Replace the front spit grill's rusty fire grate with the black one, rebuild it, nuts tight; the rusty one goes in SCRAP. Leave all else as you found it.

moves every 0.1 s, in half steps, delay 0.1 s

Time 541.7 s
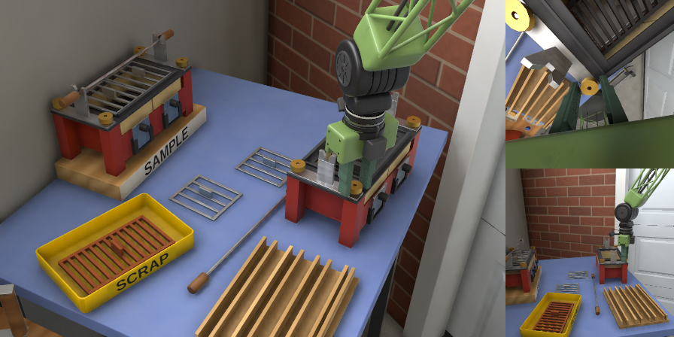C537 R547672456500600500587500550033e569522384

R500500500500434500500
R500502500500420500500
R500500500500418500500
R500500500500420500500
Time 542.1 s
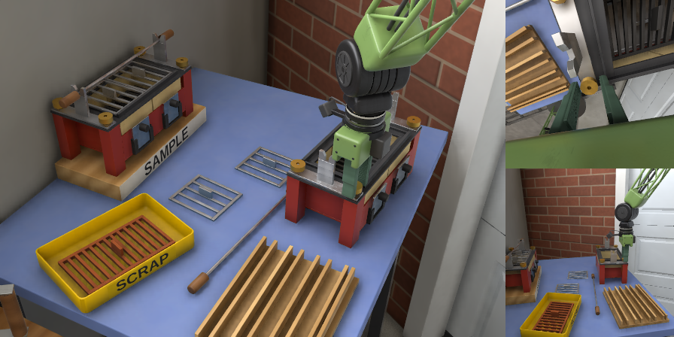C537 R547672456500600500559500581033e569522384

R500500500500420500500
R500500500500420500500
R500498500500420500500
R500500500500420500500
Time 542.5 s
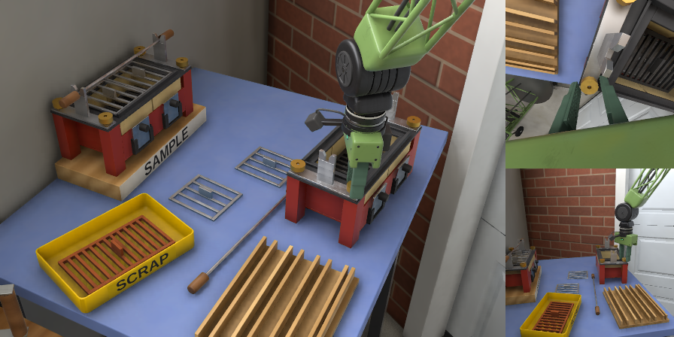C537 R547672456500600500501500600033e569522384

R500500500500420500500
R500500500500420500500
R500500500500420500500
R500500500500418500500
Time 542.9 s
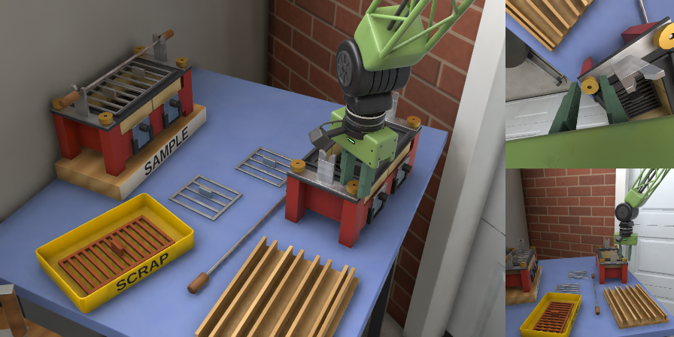C537 R547672456500600500443500582033e569522384

R500500500500418500500
R500500500500420500500
R500500500499420499500
R500500500499420499500
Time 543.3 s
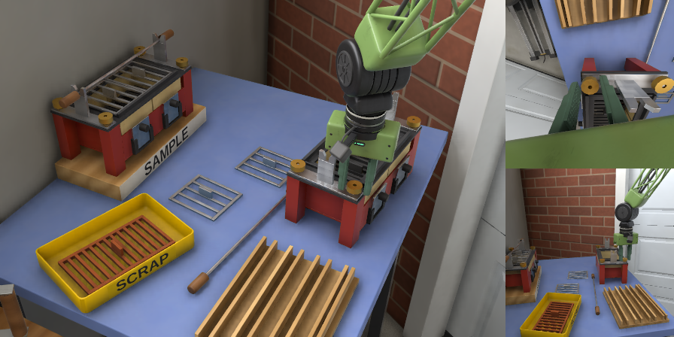C537 R547672456500600500403500526033e569522384

R500500500500420500500
R500500500500420500500
R500500500500420500500
R500500500500420500500
